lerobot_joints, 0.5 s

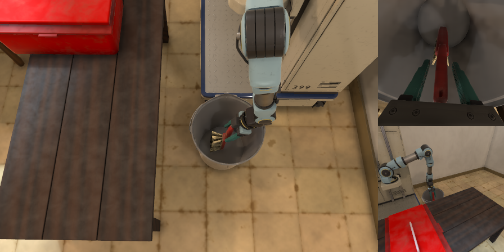R joints 9 65 14 117 86 -35 1, 571 -194 211, 0 -37 -93, 100 1 0, 48. Torso joints 231. Camera 948 -336 1325, -34 -1 -94, -1 100 -1
{"j1.pos": 9.1, "j2.pos": 65.0, "j3.pos": 14.1, "j4.pos": 117.2, "j5.pos": 86.1, "j6.pos": -34.8, "j7.pos": 0.9, "grip.pos": 60, "t1.pos": 230.6}

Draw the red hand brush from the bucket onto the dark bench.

{"j1.pos": 9.1, "j2.pos": 64.9, "j3.pos": 14.1, "j4.pos": 117.1, "j5.pos": 86.3, "j6.pos": -34.8, "j7.pos": 0.6, "grip.pos": 0, "t1.pos": 230.6}
